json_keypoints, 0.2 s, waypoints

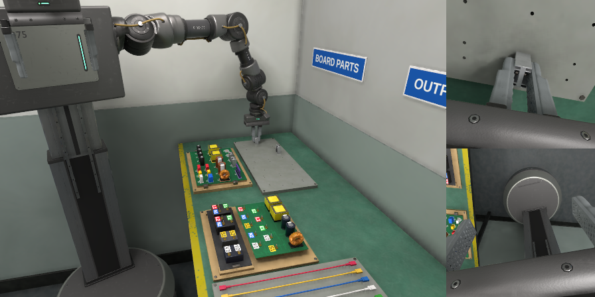R 456 8 486, 0 0 -100, 0 -100 0, 110. L 63 754 29, 0 0 -100, -32 -95 0, 15. Base. Camera 1093 0 564, -79 44 -42, 50 87 -3
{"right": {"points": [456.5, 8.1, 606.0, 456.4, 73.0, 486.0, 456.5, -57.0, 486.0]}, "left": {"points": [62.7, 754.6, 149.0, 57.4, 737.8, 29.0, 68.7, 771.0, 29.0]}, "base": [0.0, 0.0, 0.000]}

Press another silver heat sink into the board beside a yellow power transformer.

{"right": {"points": [456.6, 8.0, 606.0, 456.5, 72.8, 485.9, 456.6, -57.2, 486.0]}, "left": {"points": [62.9, 753.9, 157.2, 60.1, 744.2, 37.2, 66.5, 763.1, 37.2]}, "base": [0.1, 0.0, 0.000]}
